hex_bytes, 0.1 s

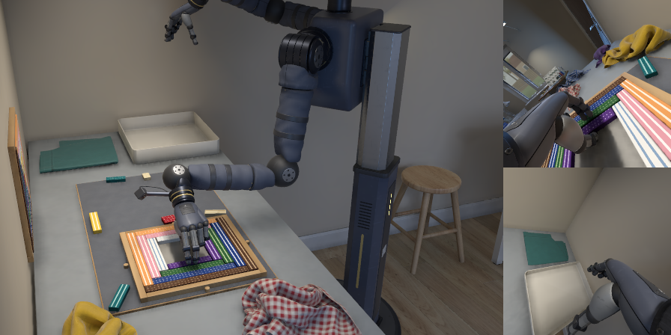R -243 373 1953, 0 100 0, -88 0 47, 96, tips 15 -12 123, 21 106 124, 4 106 125, -13 107 122, -28 104 102. L -146 767 1175, 14 94 -31, -32 34 88, 31, tips 15 -23 125, 23 -69 125, 6 -70 125, -9 -40 64, -21 -39 58. Base. Camera 804, 1 40 91, 100 -1 0

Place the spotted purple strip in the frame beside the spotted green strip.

8008008008008008000008008008008008008008008008008008008008008008008007D8810800800800AC1800800800800800800800800800800800800800800800800800800
